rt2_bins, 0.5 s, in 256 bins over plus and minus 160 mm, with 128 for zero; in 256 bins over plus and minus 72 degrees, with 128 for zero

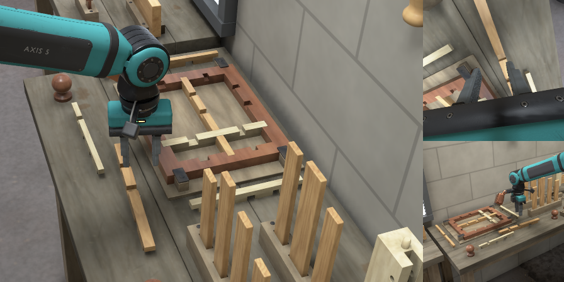R 750 -135 805, 1 0 -100, -82 57 -1, 43. Camera 139 -931 1662, 55 55 -63, 74 -67 5

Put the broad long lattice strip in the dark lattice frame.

0 121 126 96 128 128 136 155
